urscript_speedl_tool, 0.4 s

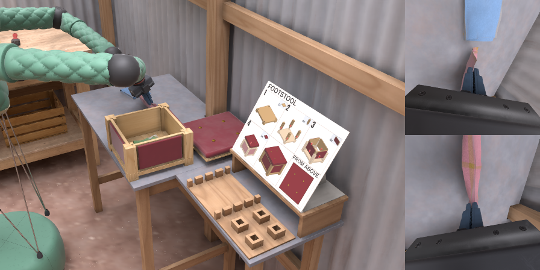R -245 1008 1908, 33 93 18, 69 -36 62, 2. L -334 1006 2061, 40 89 23, 76 -46 45, 2. Base. Camera 1103, 0 53 85, 100 -1 0

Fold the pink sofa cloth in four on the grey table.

speedl(in_tool([0.015, -0.075, 0.030, -0.01, -0.01, -0.06]), a=5) # right
rq_move(254) # right
speedl(in_tool([0.001, -0.081, 0.021, -0.02, -0.01, -0.01]), a=5) # left
rq_move(254) # left
set_base([0.000, 0.000, 0.000])
